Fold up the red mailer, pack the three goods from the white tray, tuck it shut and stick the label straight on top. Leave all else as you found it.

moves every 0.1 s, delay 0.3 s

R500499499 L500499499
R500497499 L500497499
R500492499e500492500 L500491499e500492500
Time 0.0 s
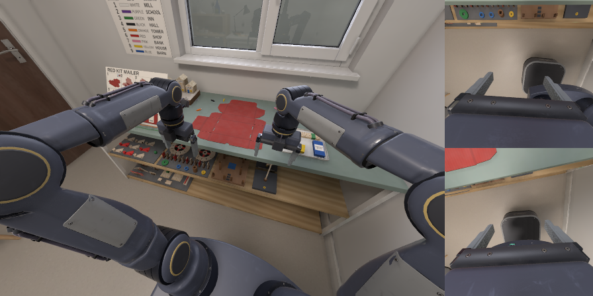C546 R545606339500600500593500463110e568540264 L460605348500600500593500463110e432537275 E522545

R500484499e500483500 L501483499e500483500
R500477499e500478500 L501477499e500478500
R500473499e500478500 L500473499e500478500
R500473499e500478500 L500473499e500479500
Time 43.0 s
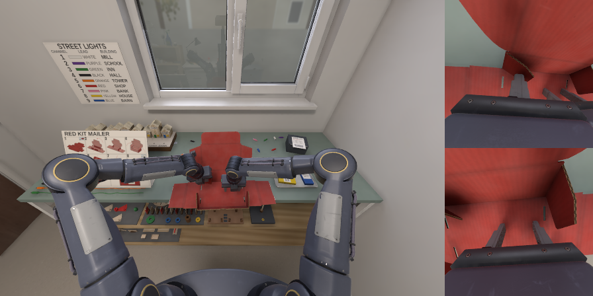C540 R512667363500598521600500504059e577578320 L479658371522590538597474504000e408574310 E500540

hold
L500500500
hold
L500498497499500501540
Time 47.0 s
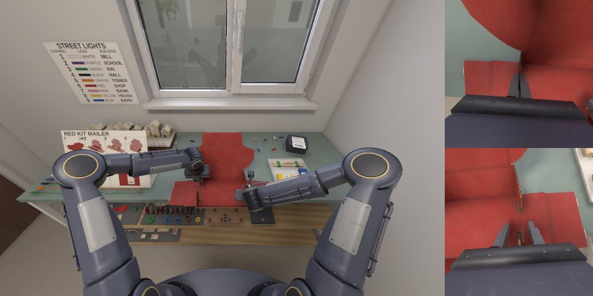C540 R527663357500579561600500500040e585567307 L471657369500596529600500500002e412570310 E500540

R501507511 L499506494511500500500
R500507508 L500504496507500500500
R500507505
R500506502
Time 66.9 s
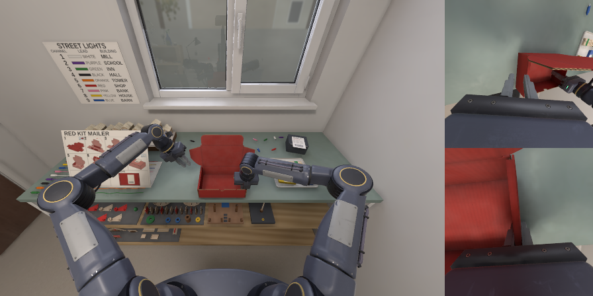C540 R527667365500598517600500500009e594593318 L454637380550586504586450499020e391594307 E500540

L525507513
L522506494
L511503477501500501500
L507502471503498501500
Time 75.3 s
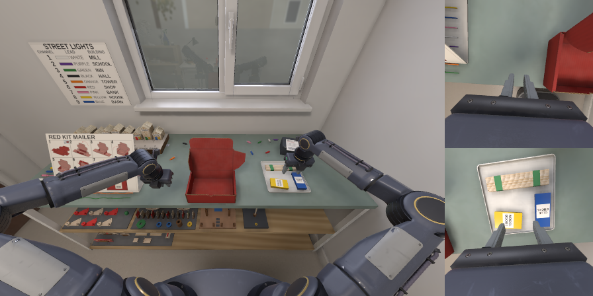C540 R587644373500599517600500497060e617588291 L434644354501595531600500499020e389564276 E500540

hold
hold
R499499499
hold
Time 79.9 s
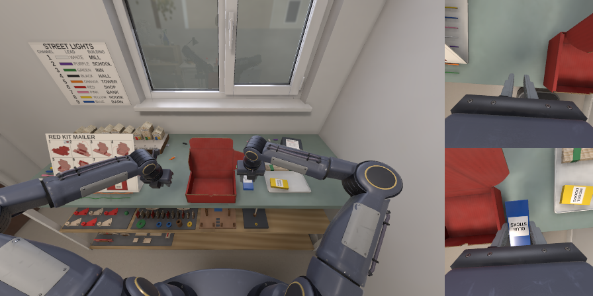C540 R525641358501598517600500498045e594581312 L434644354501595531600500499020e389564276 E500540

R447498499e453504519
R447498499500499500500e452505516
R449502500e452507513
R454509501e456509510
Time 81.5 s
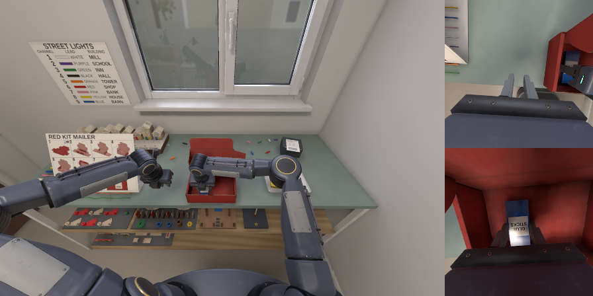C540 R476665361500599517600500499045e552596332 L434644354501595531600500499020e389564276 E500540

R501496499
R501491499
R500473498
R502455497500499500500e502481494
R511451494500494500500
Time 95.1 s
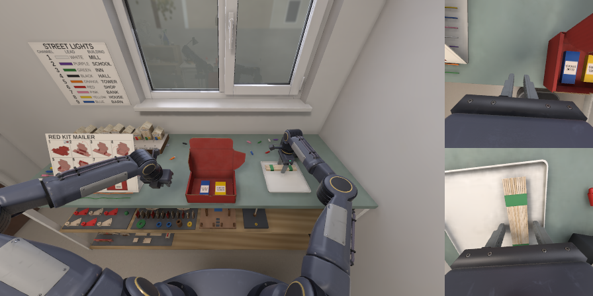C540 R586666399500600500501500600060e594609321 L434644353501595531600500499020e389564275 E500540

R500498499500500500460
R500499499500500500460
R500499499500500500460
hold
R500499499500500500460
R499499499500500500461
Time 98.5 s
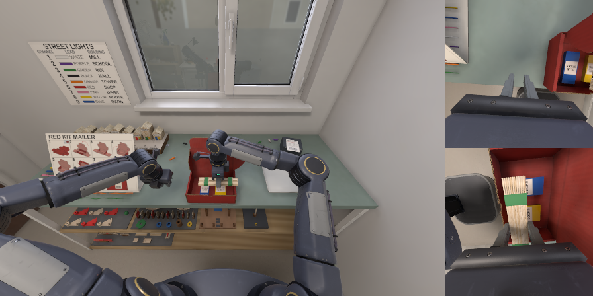C540 R495641355500600499501501600038e565591329 L434644354501595531600500499020e389564276 E500540

R501531500
R501518499
R501507499
R501502499
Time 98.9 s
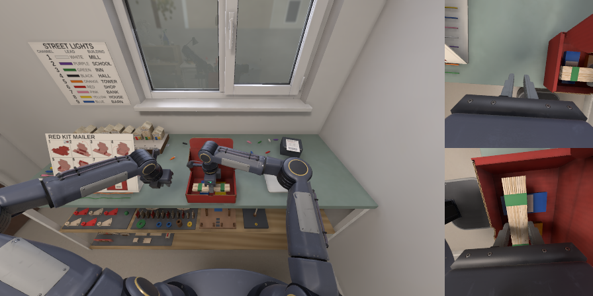C540 R486657357500600499501501600038e560600332 L434644354501595531600500499020e389564275 E500540

hold
hold
R501499500
hold
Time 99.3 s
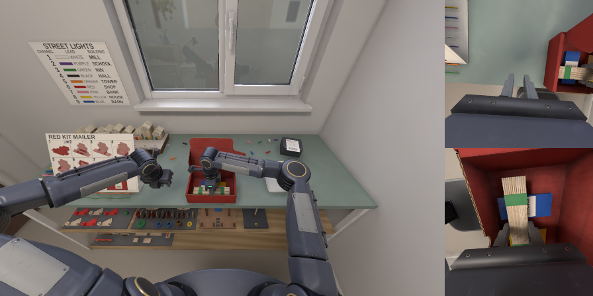C540 R486662357500600500501500600038e560602333 L434644354501595531600500499020e389564275 E500540

R501499499500500500514 L501499499501500501510
hold
R501497499 L501499499500500500500
R501496500
R501486497500501501500
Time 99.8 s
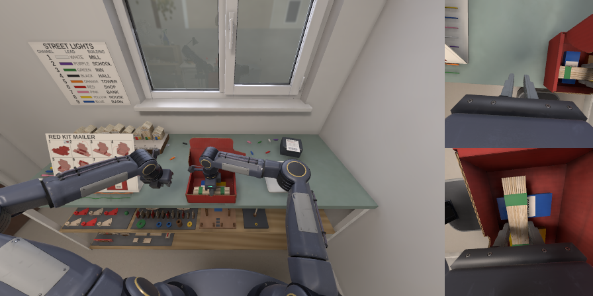C540 R486662358500600500501500600038e560602333 L434644354501595531600500499020e389564275 E500540

R503469493499503501500e503488497
R508461490498506502500
R513465489496512504500
R517474490495515505500
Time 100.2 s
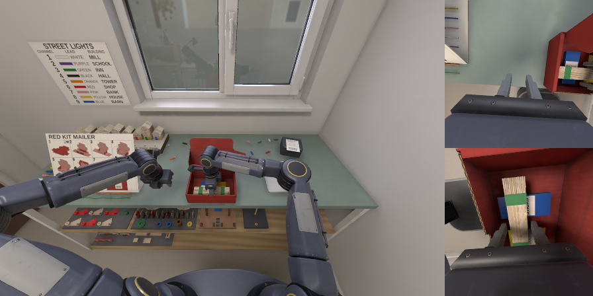C540 R487660357500600500502500600052e561601332 L434644353500595531600500499030e389564275 E500540

R520478491494516506500
R524483494494516506500e530499491
R528490498494516505500e533504490
R531495500494516505500e535505488
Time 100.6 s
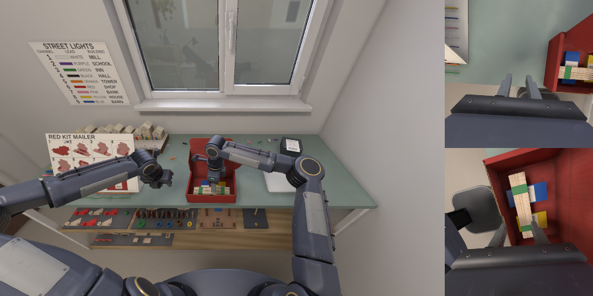C540 R491646353494600495517506598052e568594329 L434644354500595531600500499030e389564276 E500540

R533497501494516506500
R533498502494517506500
R532497502494517506500
R532497502495516505500e531507482
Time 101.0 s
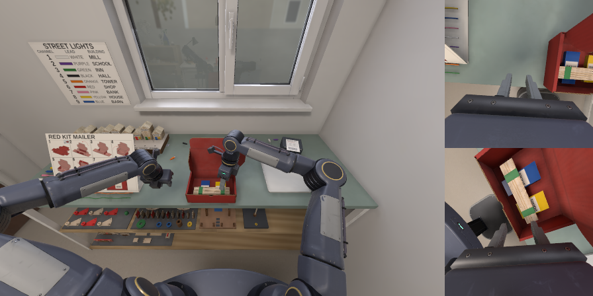C540 R501641352485598490536515592052e582594325 L434644354500595531600500499030e389564276 E500540

R533497502495516505500
R530497505494516506500
R527496511494516506500
R524496517494516506500
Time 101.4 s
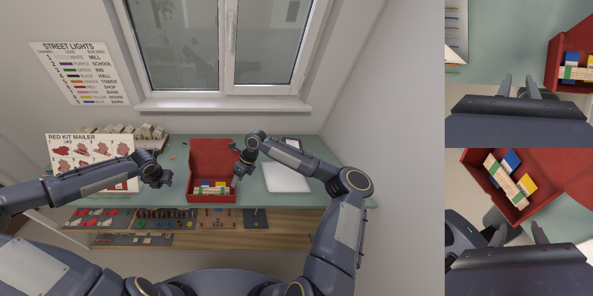C540 R517640353472595487558528576052e597596317 L434644354500595531600500499030e389564276 E500540

R521495522495516505500
R519495525495517505500e504508499 L508500500
R517495526494517506500 L523501501
R518496527494516506500 L535502501
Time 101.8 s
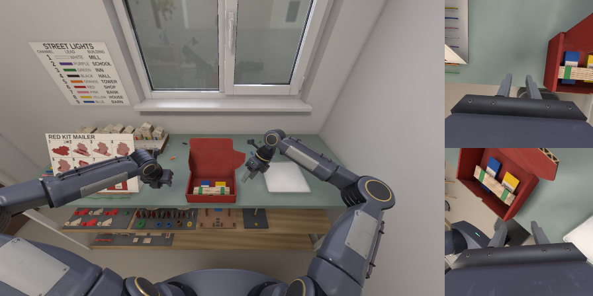C540 R528638358460591487572539558052e605598310 L434644354500595531600500499030e389564276 E500540

R518496526495516505500 L538502501e511505528
R514496527495517505500 L539502501e512507529
R508498528495516505500 L537502501e515505529
R503500530495516506500 L529501501e513504522
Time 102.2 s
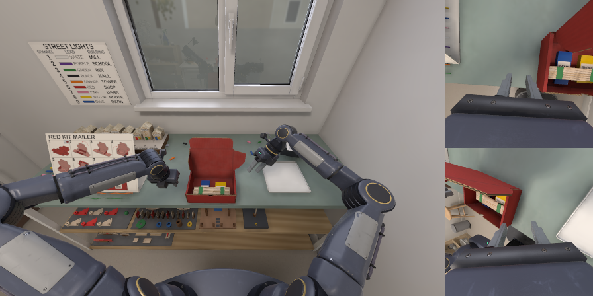C540 R536637369450586490579550535052e606600310 L442645354500595531600500499030e392564281 E500540

R499502530495516506500 L514500500
R498502523496512504500
R498500511499506502500
hold
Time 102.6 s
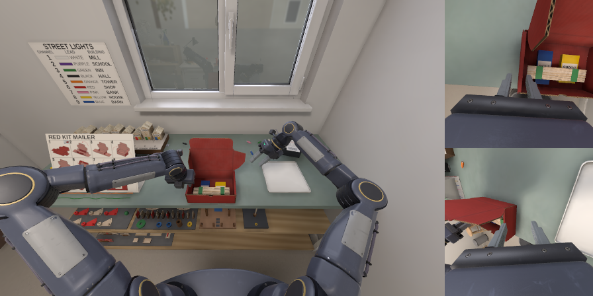C540 R540636382441581497580559510052e604603313 L457646355500595531600500499030e397566293 E500540

hold
hold
R488501496500500499468 L500510499
R476503492 L500521499
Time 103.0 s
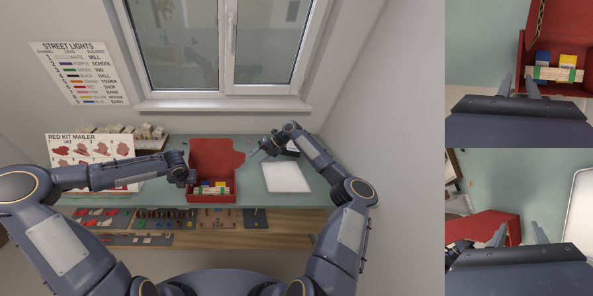C540 R540637388438578501578562499052e602604315 L458646355500595531600500499030e398566293 E500540

R472503491500500500500e497503503 L500527499
R478502491e498504503 L500525499
R488501494 L500515499
hold
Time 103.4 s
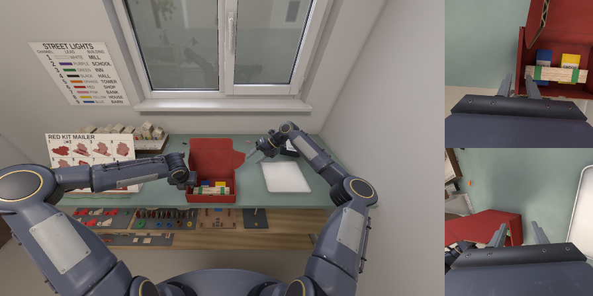C540 R535637387439579501579561499052e601603315 L458650355500595531600500499030e398568295 E500540

hold
hold
hold
hold
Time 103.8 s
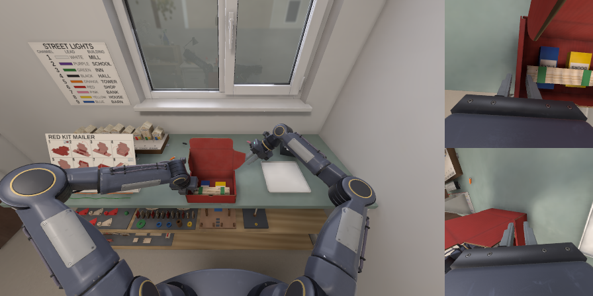C540 R529638385438579501579562499020e601605316 L458657355500595531600500499030e398571298 E500540

L500499499500500500470
hold
hold
hold
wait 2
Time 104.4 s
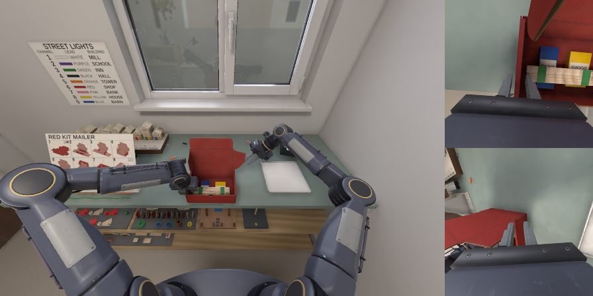C540 R529638385438579501579562499020e601605316 L458657355500595531600500499020e397571298 E500540

R499500492 L500500500
R498500480 L500501500
R496500473501501500500
R492501474504503500500 L500502499
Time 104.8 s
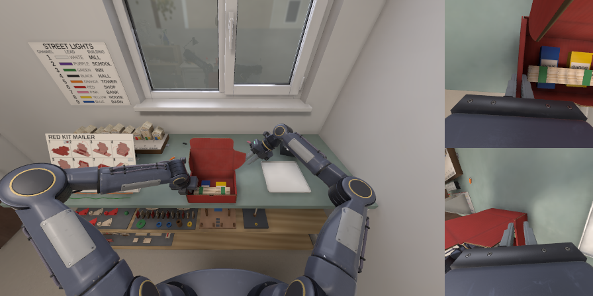C540 R529638385438579501579562499020e601605316 L458657355500595531600500499009e398571298 E500540

R486501477507505500500e516496483
R481500479510507500500e514493483
R476498483512509499500e508484486
R471495489513510497500e499472491
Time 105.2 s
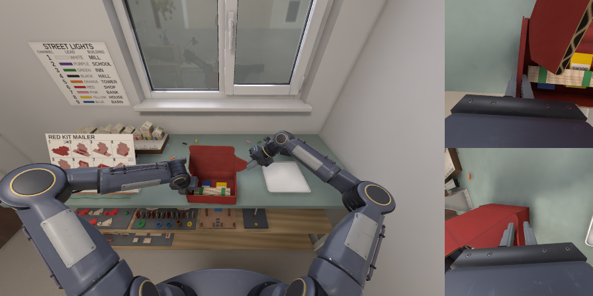C540 R527639375439579506579562499020e608602309 L459657355501595531600500497009e397571298 E500540

R471494496514510495500e488465498
R473494502514509494500e481463502
R477494505512508494500e477467505
R483496507508507494500
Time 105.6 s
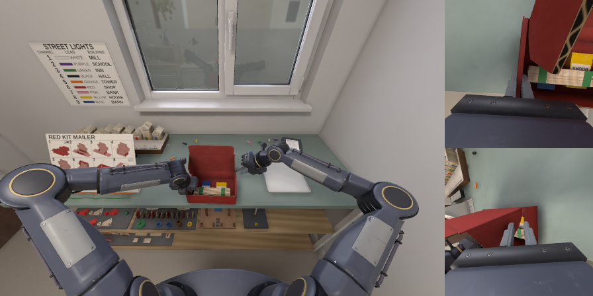C540 R517638370444578529581559498020e611595303 L458657355501595531600500497009e397571298 E500540

R488497508505507494500
R490497509504507495500
R489497512503508494500
R488498517501511493500
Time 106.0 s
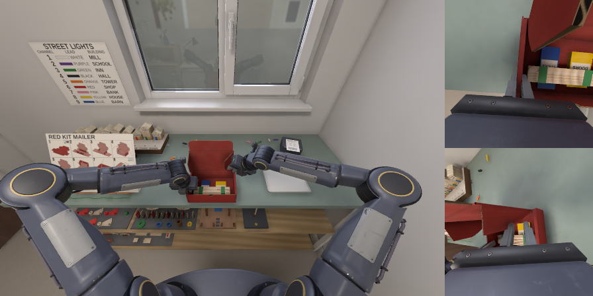C540 R509637372456577546586551496020e602581305 L458657355500595531600500499009e398571298 E500540

R490499519500512495500
R493500516498510498500
R497501511497506500500
R499501507499503500500
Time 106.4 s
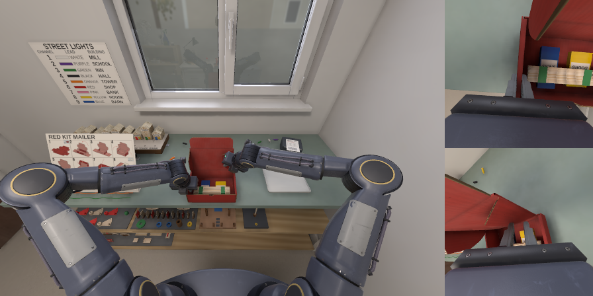C540 R505636378470579553589544485020e591575309 L458657355500595531600500500009e398571298 E500540

R500501505
R500501503
R500501503
hold
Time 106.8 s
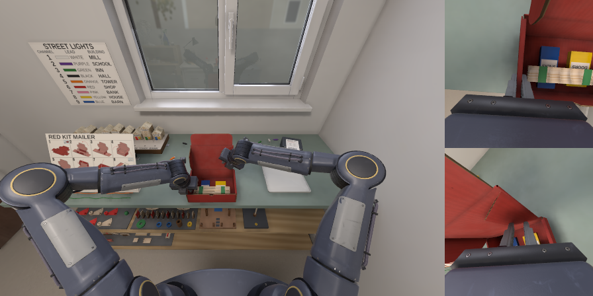C540 R503637382475581553588543477020e586575313 L458657355500595531600500500009e398571298 E500540

R500501501
R500501501
hold
R500501501
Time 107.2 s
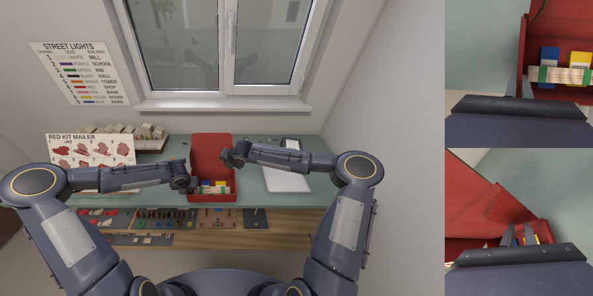C540 R503637383475580554587543477020e585575314 L458657355500595531600500500009e398571298 E500540

hold
hold
hold
R498497478500500500536e504493493
R496493456e507483484
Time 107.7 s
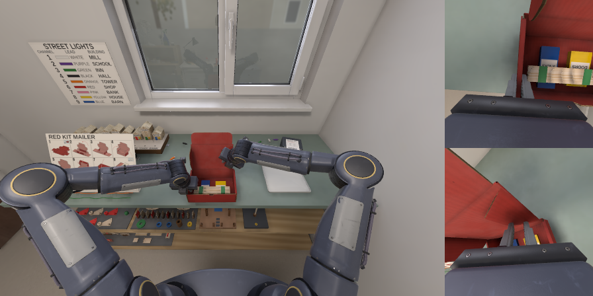C540 R503637383475580554587543477020e585575314 L458657355500595531600500500009e398571298 E500540

R496489447e506478479
R496487450500499499500e504478479
R495485464499493496500
R495483481499487493500
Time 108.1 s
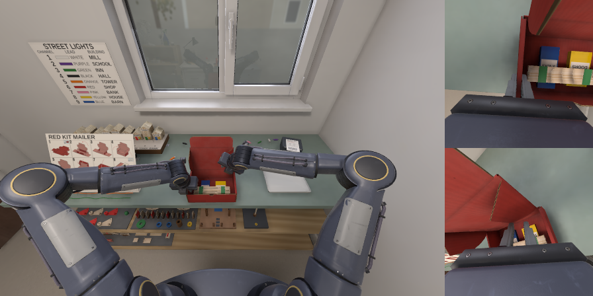C540 R502635372475580554587543477020e587572310 L458657355500595531600500500009e398571298 E500540

R496482493500484492500
R495481498500483492500
R495481499500483491500
R495482499500483491500e497505506
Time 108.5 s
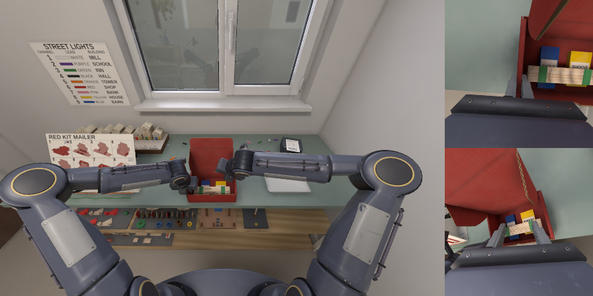C540 R501630359474582551591538485056e588565304 L458657355500595531600500499009e398571298 E500540

R496481498500483491500e497505507
R496482499500483491500e495504507
R496481499500483491500e493502507
R496482500500483491500e492502507
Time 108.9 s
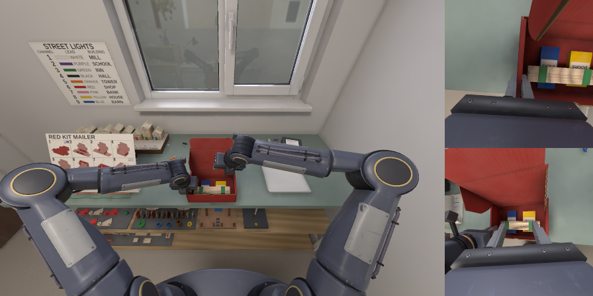C540 R498621359473586544596524513056e587565305 L458657355500595531600500499009e398571298 E500540

R497483502500484492500e490503508
R498483505500483492500e489504509
R498483507501483491500e488503510
R499483508501484491500
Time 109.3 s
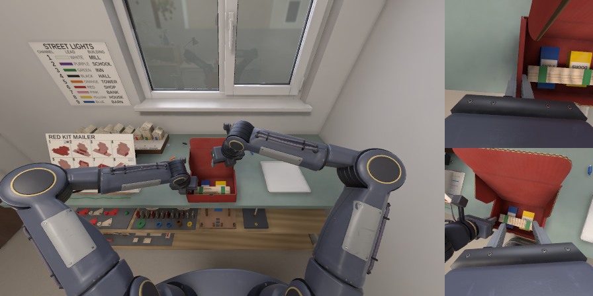C540 R497613359474589537592511537056e584567308 L458657355500595531600500499009e398571298 E500540

R499484508500484491500
R500484508500483491500
R499484508500483492500
R499483508501484492500
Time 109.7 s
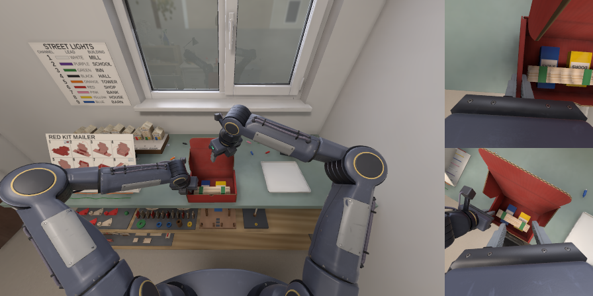C540 R496606362478593531581500559056e579568311 L458657355500595531600500499009e398571298 E500540

R500483509501484491500
R500483509501483491500
R500485509500483491500e477503508
R500486510500483491500
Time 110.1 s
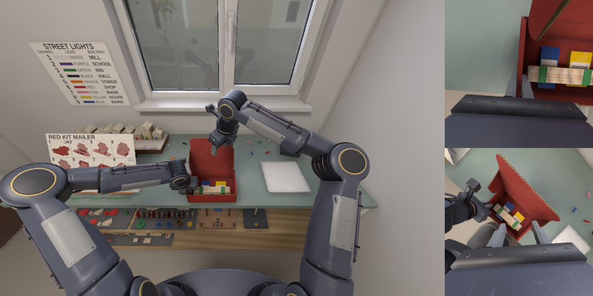C540 R496599366482595526563491577056e572568314 L458657355500595531600500499009e398571298 E500540

R499491513501483491500
R500496515501484491500
R501499517500484491500
R501499518500484492500
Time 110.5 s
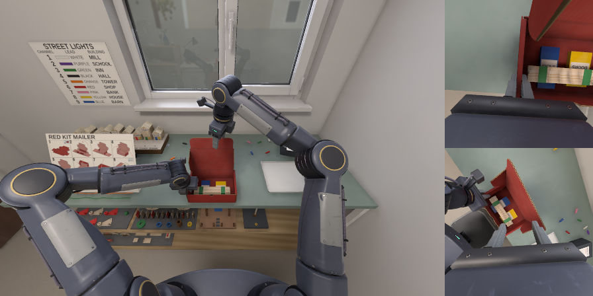C540 R496593371489597522540484590056e562568317 L459657355500595531600500499009e398571298 E500540

R501500518501483492500
R501503516502484492500
R500518509505490494500
R501536502508497497500e528511507
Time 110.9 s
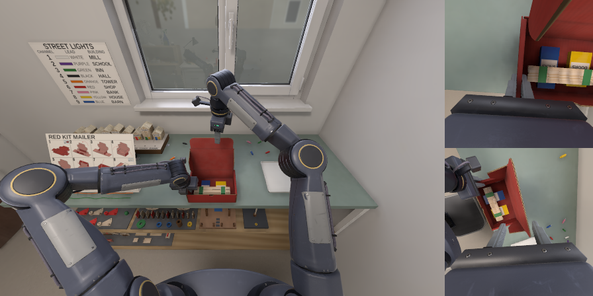C540 R496593378496598520518481597056e551569319 L459657355500595531600500499009e398571298 E500540

R502542498509500500500e536512506
R501538497509500501500e530510504
R500521497
R500507498502500500500
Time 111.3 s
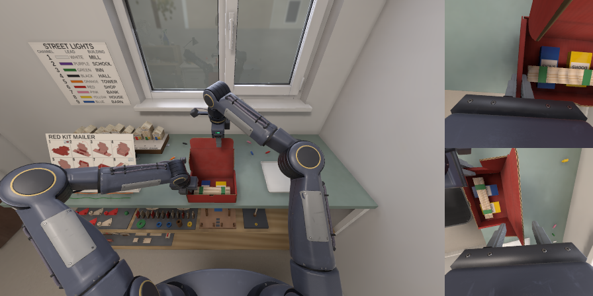C540 R496603382501596528501472596056e552572321 L459657355500595531600500499009e398571298 E500540

hold
hold
hold
hold
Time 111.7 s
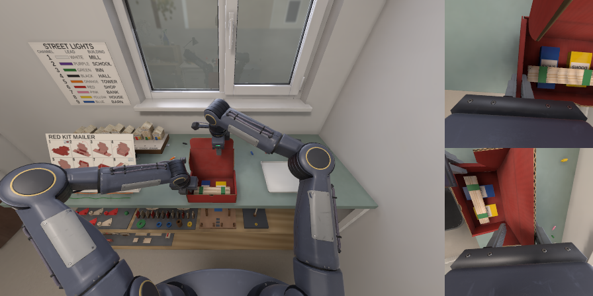C540 R495612382501594534501466594056e560575322 L459657355500595531600500499009e398571298 E500540

R501499498
R502499498
hold
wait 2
R500499500500500500460
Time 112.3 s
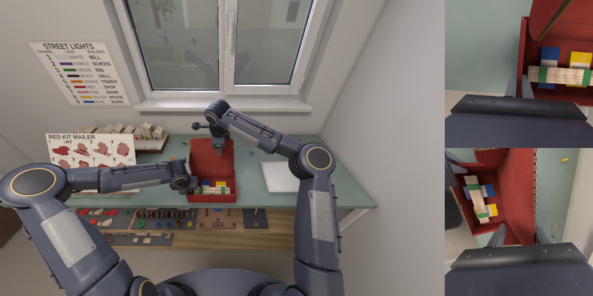C540 R496611381501594534501466594056e560574322 L459657355500595531600500499009e398571298 E500540

R500500500500500500460
R501500499500500500460
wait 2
R500499499500500501460
R500500499500500500469
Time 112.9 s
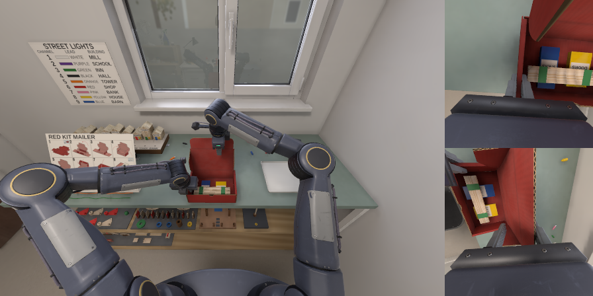C540 R496611382501594534501466594056e560575322 L459657355501595531600500499009e398571298 E500540

hold
R500502499500500500500
hold
R501499500
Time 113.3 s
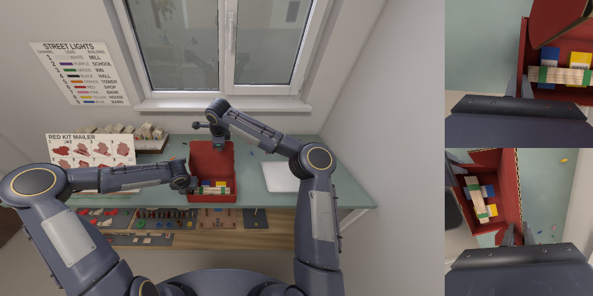C540 R496611382500594534501466594017e560574322 L458657355500595531600500499009e398571298 E500540

hold
R501499503505500500500
R501500508513500500500
R501502513519500500500
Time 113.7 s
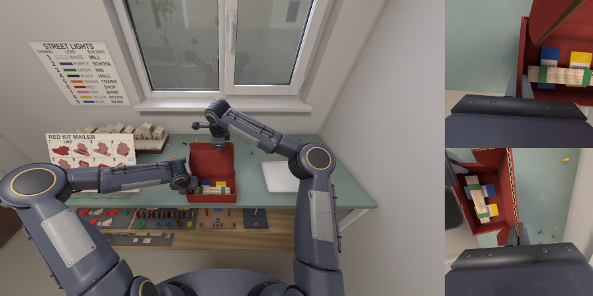C540 R496611381501594533501467594003e560575322 L459657355500595531600500499009e398571298 E500540

R501504516521500500500
R501506518520500500500e511502499
R501508518520500500500
R502511518519500500500
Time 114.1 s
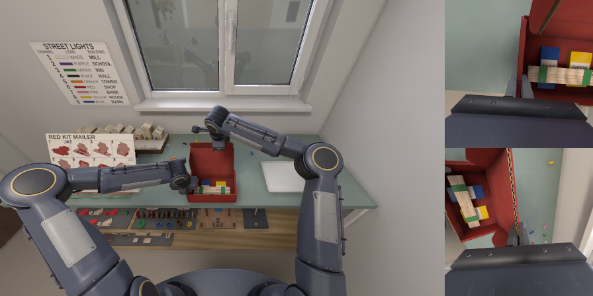C540 R496612385501586550501450586003e563573321 L459657355500595531600500499009e398571298 E500540

R502513519519500500500
R502517520518500500500
R502519519518500500500e500515509
R502521516517501500500
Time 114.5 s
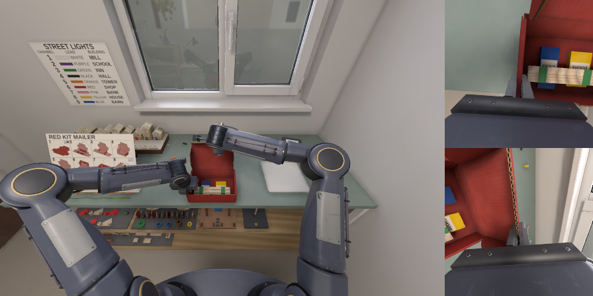C540 R496614392501570571501429570003e567573320 L459657355500595531600500499009e398571298 E500540

R502522514516501500500
R502519510513500499500
R502513504506500499500
R502503494496500500500
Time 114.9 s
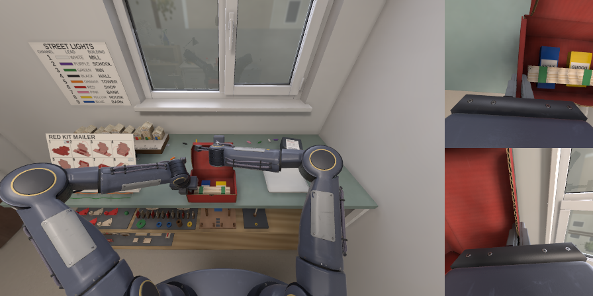C540 R496620402501543590501410543003e567577322 L459657355501595531600500499009e398571298 E500540

R501491482487500500500
R501483473482500500500e506481487
R501481467480500500500e507481487
R501485465480500500500e505484488
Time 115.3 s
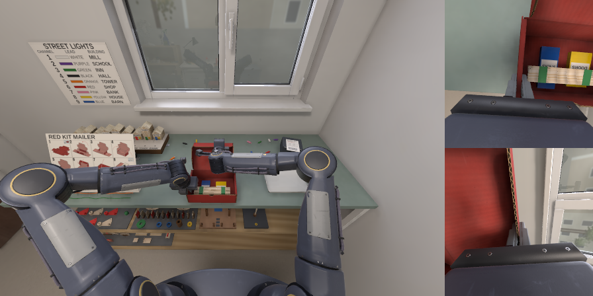C540 R496622403501538593500407538003e566580324 L459657355501595531600500499009e398571298 E500540

R500488462481500501500e504486489
R500492468485500500500e503491493
R500497483
hold
